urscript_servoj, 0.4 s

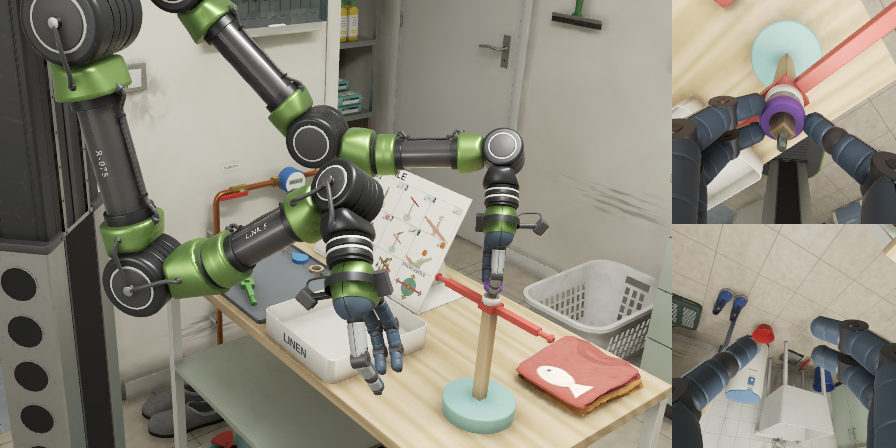R joints 8 5 121 -47 -100 -100, 513 -377 376, 35 -15 -92, 19 98 -9, 38, tips 0 -28 145, 12 27 147, -12 27 146. L joints -7 38 60 38 -91 100, 686 80 287, 1 2 -100, 0 -100 -2, 26, tips 0 22 145, 12 -22 146, -12 -21 146. Torso joints 816. Base. Camera 549 -1253 964, -11 91 -40, 99 13 3
servoj([0.1429, 0.0848, 2.1139, -0.8147, -1.7519, -1.7390]) # right
rq_move(177) # right
set_thumb([0.000, -0.028, 0.145]) # right
set_index([0.012, 0.027, 0.147]) # right
set_middle([-0.012, 0.027, 0.146]) # right
servoj([-0.1241, 0.6593, 1.0466, 0.6673, -1.5854, 1.7411]) # left
rq_move(202) # left
set_thumb([0.000, 0.022, 0.145]) # left
set_index([0.012, -0.022, 0.146]) # left
set_middle([-0.012, -0.021, 0.146]) # left
set_torso([0.816])
set_base([0.000, 0.000, 0.0000])

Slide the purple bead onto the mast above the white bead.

rq_move(178) # right
set_index([0.012, 0.027, 0.146]) # right
servoj([-0.1244, 0.6569, 1.0148, 0.6675, -1.5571, 1.7190]) # left
rq_move(232) # left
set_thumb([0.000, 0.015, 0.142]) # left
set_index([0.012, -0.014, 0.144]) # left
set_middle([-0.012, -0.015, 0.144]) # left
set_base([0.000, 0.000, -0.0004])
